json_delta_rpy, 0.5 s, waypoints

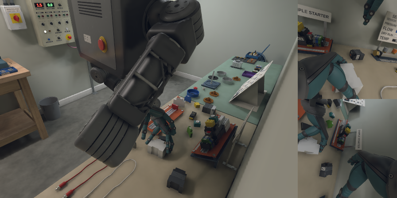R 34 -193 213, -34 -61 -72, 89 -45 -4, 96, tips 15 -12 123, 21 106 124, 4 106 125, -13 107 122. L 111 -127 40, -67 -22 -70, -32 95 0, 96, tips 15 12 123, 21 -106 124, 4 -106 125, -13 -107 122. Base. Camera -347 -542 687, 59 62 -51, 74 -68 2

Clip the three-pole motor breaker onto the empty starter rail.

{"right": {"position": {"x": 0.0, "y": -0.1, "z": 0.0}, "thumb": {"thumb_x": -0.1, "thumb_y": 0.1, "thumb_z": 0.0}, "index": {"index_x": 0.0, "index_y": -0.1, "index_z": 0.0}, "ring": {"ring_x": 0.0, "ring_y": -0.1, "ring_z": 0.0}}, "left": {"position": {"x": -0.1, "y": 0.0, "z": -0.2}, "grip": 0.93, "thumb": {"thumb_x": 0.0, "thumb_y": -4.0, "thumb_z": 1.0}, "index": {"index_x": -0.1, "index_y": 10.5, "index_z": 1.0}, "middle": {"middle_x": 0.0, "middle_y": 8.8, "middle_z": 0.0}, "ring": {"ring_x": 0.1, "ring_y": 9.1, "ring_z": 0.1}}, "base": {"forward": -0.1, "left": 0.0, "turn_left": 0.0}}
